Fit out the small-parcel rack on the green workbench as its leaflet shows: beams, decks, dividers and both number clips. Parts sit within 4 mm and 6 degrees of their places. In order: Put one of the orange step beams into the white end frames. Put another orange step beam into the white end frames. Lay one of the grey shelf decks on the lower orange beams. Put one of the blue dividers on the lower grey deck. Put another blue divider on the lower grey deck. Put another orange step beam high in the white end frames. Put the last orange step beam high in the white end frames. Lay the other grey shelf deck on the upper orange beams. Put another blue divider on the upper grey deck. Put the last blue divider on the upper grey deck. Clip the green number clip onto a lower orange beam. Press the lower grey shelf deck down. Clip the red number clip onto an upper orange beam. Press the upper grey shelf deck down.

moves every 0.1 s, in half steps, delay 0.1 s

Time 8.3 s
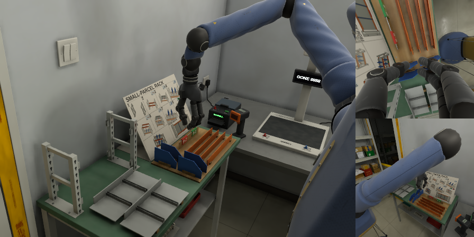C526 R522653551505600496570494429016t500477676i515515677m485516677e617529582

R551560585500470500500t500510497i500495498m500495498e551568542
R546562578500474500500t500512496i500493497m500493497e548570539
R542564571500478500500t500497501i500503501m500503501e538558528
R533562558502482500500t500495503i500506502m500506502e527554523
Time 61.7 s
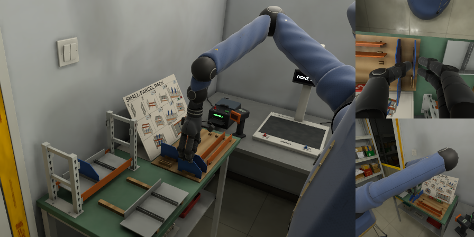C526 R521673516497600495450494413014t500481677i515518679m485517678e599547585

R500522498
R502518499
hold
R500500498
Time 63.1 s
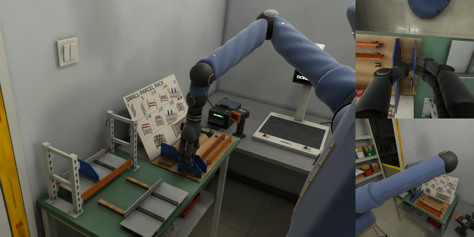C526 R521677516497600495450494413000t500488677i515510679m485510679e598550586

Rt500523487i500481491m500482491
Rt500525486i500480490m500481490
Rm500482491
hold
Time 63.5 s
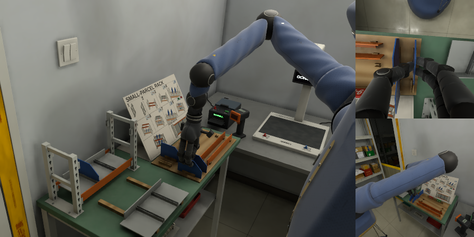C526 R521678516497600495450494413000t500490676i515509678m485509677e598550586

hold
R500498498
R500496498
R500480498
R501462496e513478497
R498446493500500502500e516470494
R489440487498500501500e514472495
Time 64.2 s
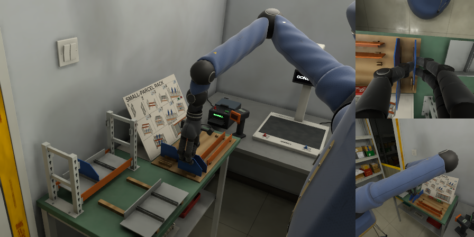C526 R521674516497600495450494413000t500490676i515509678m485509677e599548585

R464448478e486478488
R438464470498500500500e453484476
R410474463e426486465
R393478458e410490454
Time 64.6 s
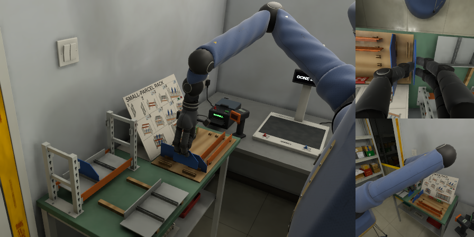C526 R511663511497600493450493414000t500490676i515509678m485509677e591541579

R386482454e406494449
R390488455e410498448
R403490461e422502451
R422492468e440502460
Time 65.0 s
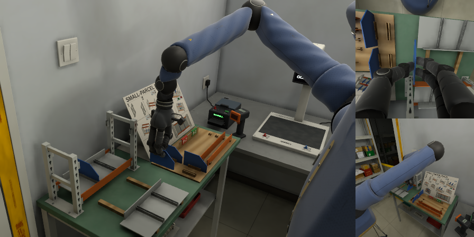C526 R489660503497600493450493414000t500490676i515509678m485509677e575539570

R444494477
R459496483
R460498488
R448498487
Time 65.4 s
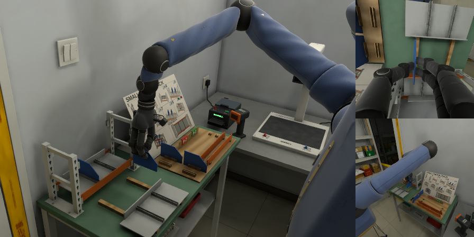C526 R474660498497600493450493414000t500490676i515509678m485509677e562539561

R426500491
R412502498e447512458
R410502512e451512459
R416502522e456516464
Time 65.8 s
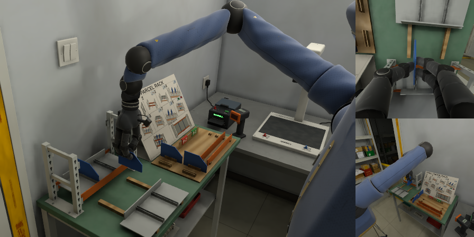C526 R460660497497600493450493414000t500490676i515509678m485509677e554541554

R426504531e462518470
R436504533e468516473
R452500527e474514479
R466500518e481512485
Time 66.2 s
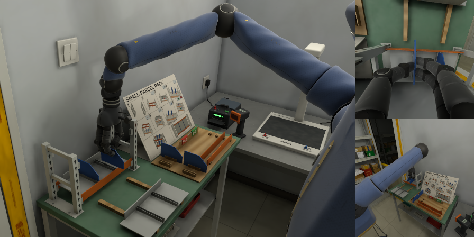C526 R443662504497600493450492414000t500490676i515509678m485509677e545544547

R483500508
R496498501
hold
hold
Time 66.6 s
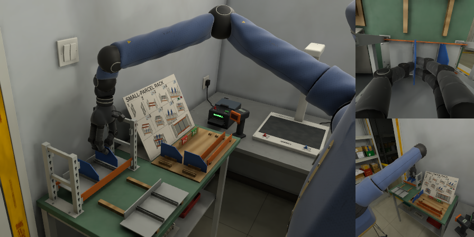C526 R439662506497600493450492414000t500490676i515509678m485509677e543544544

hold
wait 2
R499498498
R494502500
R493504502
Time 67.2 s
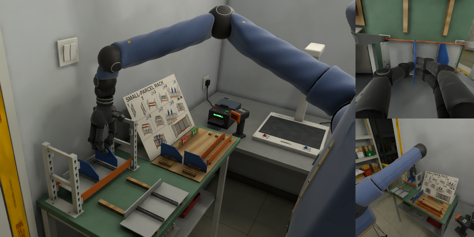C526 R438662507496600493450492414000t500490676i515509678m485509677e542545544

R493504502
R494504500
R499506498
R501508496
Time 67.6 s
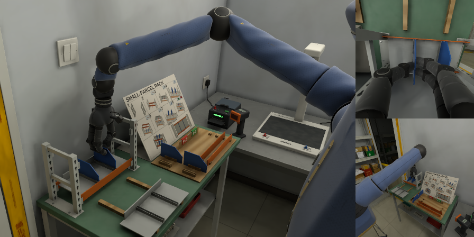C526 R437664507496600493450493414000t500490676i515509678m485509677e541546544

R500508498
R500508498
R503508497
R503508497
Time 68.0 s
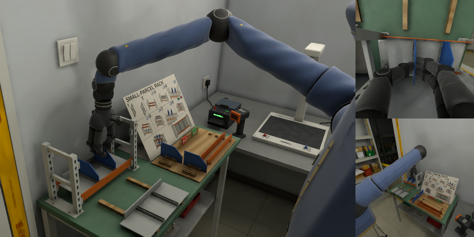C526 R437666507496600493450493414000t500490676i515509678m485509677e541547544

R501508496
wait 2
Rt500522488m500483492
Rt500511495i500490496m500492497
Rt500499500i500500501m500500501
Rt500498500i500502500m500502500
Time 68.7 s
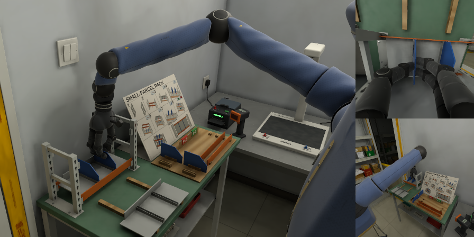C526 R437668507496600493450493414000t500489676i515509678m485509678e541548544

Rt500498500i500503500m500503500
Rt500497499i500504499m500504499
Rt500495500i500506500m500506500
hold
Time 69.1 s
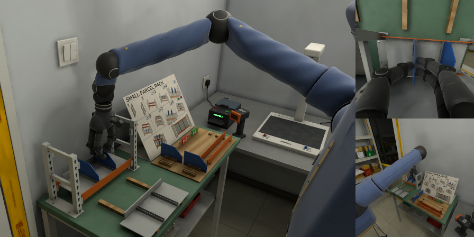C526 R437668507496600493450493414005t500486675i515513678m485513677e541549544

Rt500497501
Rt500498501i500502500
R500496498
hold
hold
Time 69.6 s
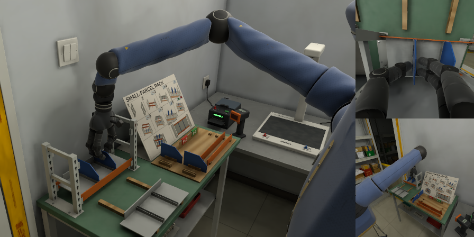C526 R437668507496600493450493414013t500481677i515517678m485517678e541548544

R503496497
R511484490
R523472483
R542460472502500499500e519472507
R564460461e526466511
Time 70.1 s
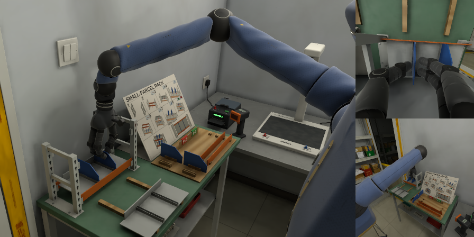C526 R440664505496600494450493414013t500481677i515517678m485517678e544544546

R587468450505500497500e532470519
R606482449505500495500e533478523
R615492455505496495500e537480526
R615496469505490495500e540482529
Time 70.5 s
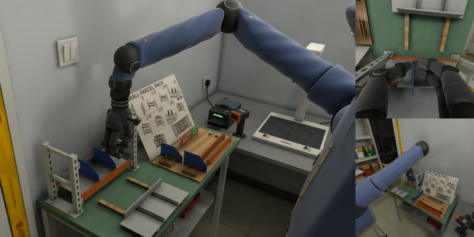C526 R460659495498600498450497413013t500481677i515517678m485517678e553537551

R600496488503484495500
R580498504501482494500
R555500512499484496500
R537502516499484498500
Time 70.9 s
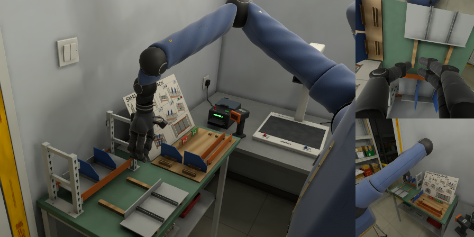C526 R480658494499600500461500408013t500481677i515517678m485517678e562535558

R541504525499480498500
R555504537499474498500e545494532
R573504556500464498500
R587506572500454498500
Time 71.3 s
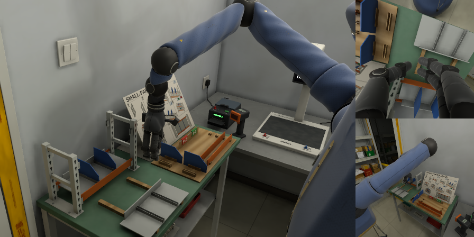C526 R488660500500600499474499403014t500481677i515517678m485517678e569534563

R592510583499448498500e596504560
R589510589497446497500e600504554
R587508588499444498500e601506550
R589508589499444498500e602508545
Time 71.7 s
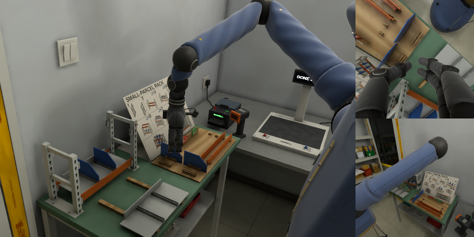C526 R510662520502600498516497401014t500481677i515518678m485517678e595534578

R588508591499446498500
R588510591499446498500
R588510591499444498500e605518533
R589510589499444498500e605518527
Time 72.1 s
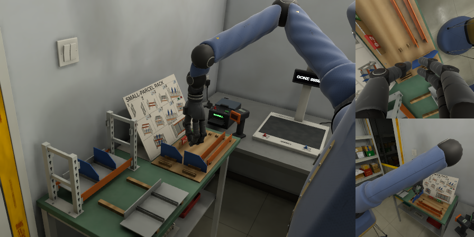C526 R529665540503600496555495417014t500481677i515518678m485517678e620537587

R584514585499448498500e599526525
R576522581499454498500e589538525
R563536570500466498500e575566529
R548546556500476498500
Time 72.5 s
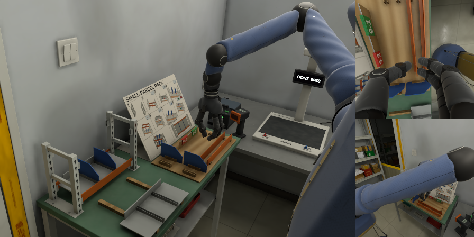C526 R545668557505600495580493440014t500481677i515518678m485517678e637542591

R530544537500486498500
R513532520
R507516506
R502502500502500500500
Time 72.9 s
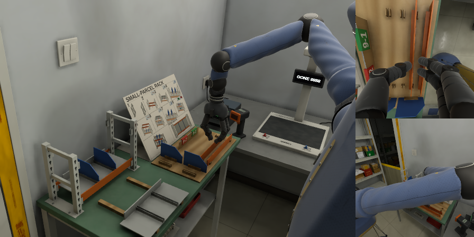C526 R553679566506600495586492450014t500481677i515518678m485517678e645552595

R500498498
hold
hold
hold
hold
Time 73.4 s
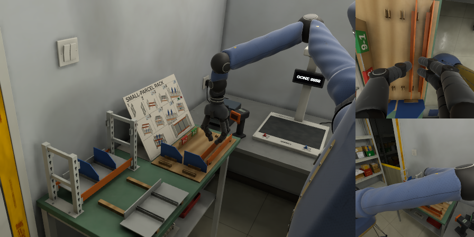C526 R553679566506600496586493450014t500481677i515518678m485517678e645552595

R500510498
R498524500
R498528500
R498524500e496526507
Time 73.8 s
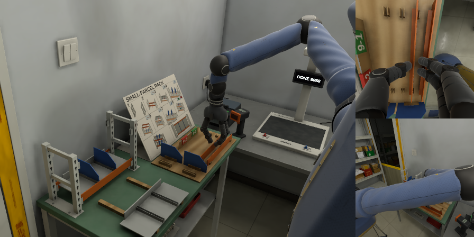C526 R552683566506600496586492450014t500481677i515518678m485517678e643554595

R500514498e500526506
Re503512503
hold
hold
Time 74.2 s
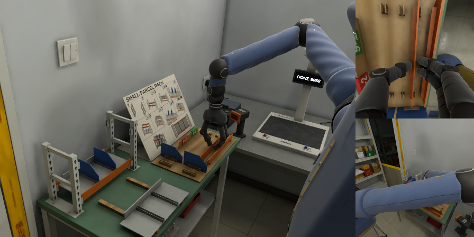C526 R552685567506600496586493450013t500481677i515517678m485517678e643557596

hold
Rt500511498i500489497m500489497
hold
Rm500491498
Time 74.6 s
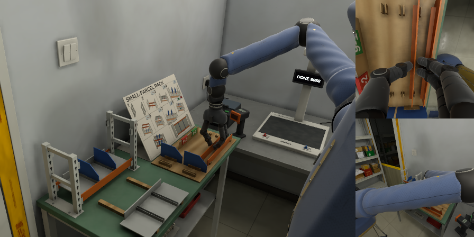C526 R552686567506600496586493450000t500488676i515511676m485511676e643557596

Rt500507499i500494499m500494499
Rt500510497i500490498m500490498
Rt500514495i500487497m500487496
Rt500516492i500486495m500484493
Rt500519490i500484492m500484492
Rt500521488
hold
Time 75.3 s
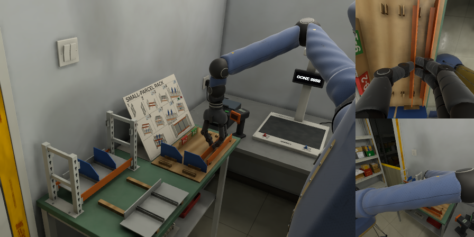C526 R552685567506600496586493450000t500489676i515508677m485508677e643557596

hold
hold
R500482498
R500462498502500500500
R500436494503500503500
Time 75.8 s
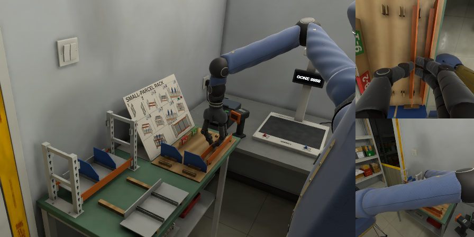C526 R552683567506600496586493450000t500489676i515508677m485508677e643556596

R499416489504500507500
R492406482504500507500e529470491
R481408470504500507500e507462487
R455422449503500505500e467454485
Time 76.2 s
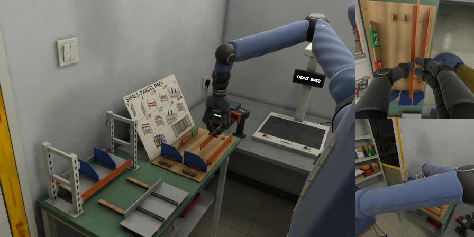C526 R550663563500600500587500450000t500489676i515508677m485508677e649549594

R435442432501502502500e430452482
R421452420e406452478
R420458418500504500500e401456475
R420458418e402458471
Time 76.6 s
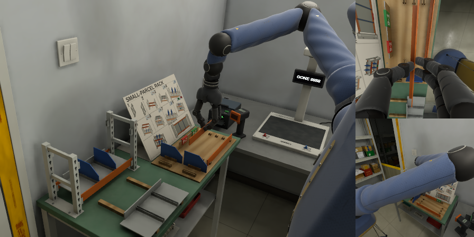C526 R534653548499600501585501448000t500489676i515508677m485508677e630537588

R420460416e403464467
R418460417498502500500e404466463
R418460417498504500500e405470459
R416460417500504502500e410472456
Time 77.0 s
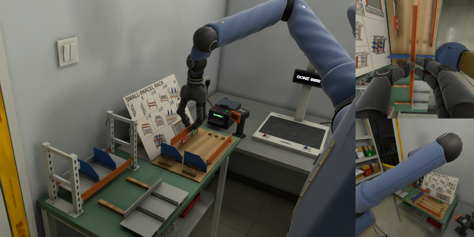C526 R516645530500600501584500446000t500489676i515508677m485508677e608528579

R418460415e411474453
R418462415500502502500e411478451
R416466417500504502500e412482447
R415474419e412488442
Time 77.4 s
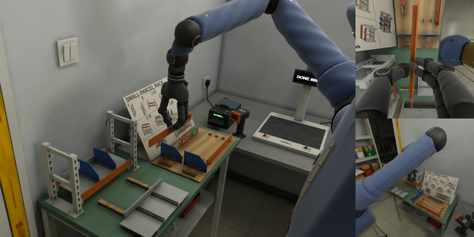C526 R500638514499600501583501445000t500489676i515508677m485508677e592523570

R414478418500504502500e410492440
R412482418e411496436
R410486417500504502500e410500432
R411490420500504500500e413506430
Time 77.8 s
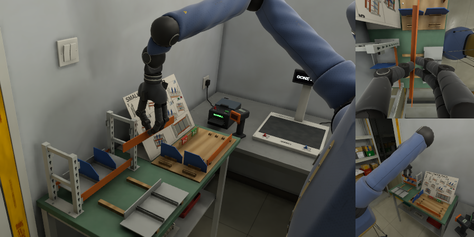C526 R480634497499600501582501442000t500489676i515508677m485508677e572519556

R413492428500504502500e420508432
R415496452500504502500e434512442
R423500476e446516453
R435506502e462518470
